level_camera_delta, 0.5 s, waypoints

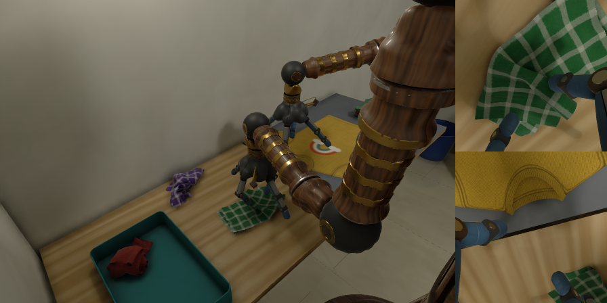R 195 654 991, -1 100 1, -37 0 -93, 90, tips 0 -55 179, 146 0 158, 0 55 179, -145 0 158. L 51 729 777, 0 100 0, -82 0 -57, 62, tips 0 44 178, 141 0 161, 0 -37 179, -143 0 160. Base. Camera 778, -4 57 82, 100 8 0

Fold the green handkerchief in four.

R500500500t500500500i500500500m500500500r499500499 L499499498500500500508t500501500i504500496m500492500r497500498 B500500500
